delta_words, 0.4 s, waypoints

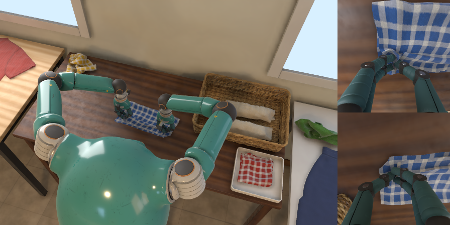R 3 1270 800, 0 100 0, -92 0 39, 0, tips 0 -7 145, 12 2 145, -12 4 147. L -215 1269 885, 1 100 0, 91 -1 -41, 0, tips 0 9 146, 12 -4 147, -12 -5 147. Base. Camera 2050, 1 81 58, 100 -2 0

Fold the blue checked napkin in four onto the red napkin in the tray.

R left 4 up 1 near 10t500504498i500499499m500495498 L left 4 up 1 near 10 tipaway 0t500492497i500505498m500505498 B500500500
